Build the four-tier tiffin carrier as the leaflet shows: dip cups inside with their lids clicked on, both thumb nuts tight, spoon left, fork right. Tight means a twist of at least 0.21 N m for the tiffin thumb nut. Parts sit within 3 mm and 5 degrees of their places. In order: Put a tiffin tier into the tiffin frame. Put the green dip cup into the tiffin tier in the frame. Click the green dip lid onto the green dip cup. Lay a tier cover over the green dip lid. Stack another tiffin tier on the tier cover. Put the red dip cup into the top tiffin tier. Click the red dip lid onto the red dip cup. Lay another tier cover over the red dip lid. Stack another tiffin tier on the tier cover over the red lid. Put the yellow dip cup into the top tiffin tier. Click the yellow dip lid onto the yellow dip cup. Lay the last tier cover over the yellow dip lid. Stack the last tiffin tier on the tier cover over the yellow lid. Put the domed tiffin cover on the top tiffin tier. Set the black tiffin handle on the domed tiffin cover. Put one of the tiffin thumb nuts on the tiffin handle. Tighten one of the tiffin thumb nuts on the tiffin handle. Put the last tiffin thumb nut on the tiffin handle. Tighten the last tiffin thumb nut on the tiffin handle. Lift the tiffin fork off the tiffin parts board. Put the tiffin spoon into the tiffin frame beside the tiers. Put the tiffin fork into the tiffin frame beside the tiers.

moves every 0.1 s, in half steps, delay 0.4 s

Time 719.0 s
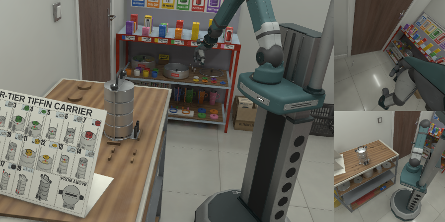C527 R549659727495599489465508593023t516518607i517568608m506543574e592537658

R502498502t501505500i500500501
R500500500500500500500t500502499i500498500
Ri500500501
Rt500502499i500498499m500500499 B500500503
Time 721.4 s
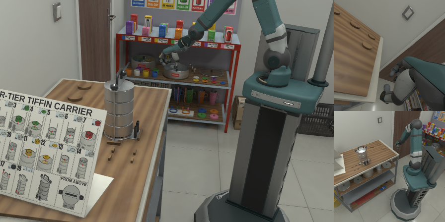C527 R504648666494600503411493545014t517526607i518568608m506543574e587532628

B500500574
B500500568
B500500562
B500500556
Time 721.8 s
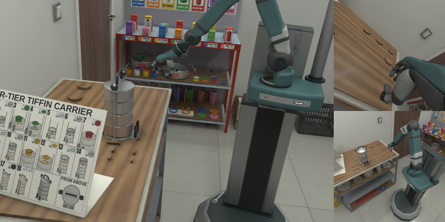C527 R497648635493600501403493523014t517526607i518568608m506543574e588532618

R500500500 B500500548
B500500541
B500500533
R500500500 B500500524
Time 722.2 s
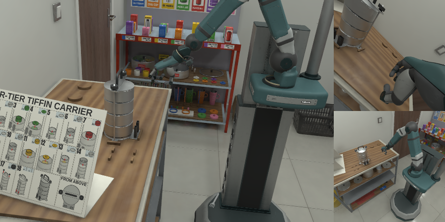C527 R498648609493600500400493503014t517526607i518568608m506543574e590532611

B500500515
R500500502 B500500507
B498500503
B495500502
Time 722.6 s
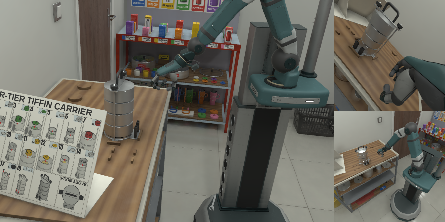C527 R501648592493600499401493490014t517526607i518568608m506543574e592532606

B490500503
B486500505
B481500507
B477500509
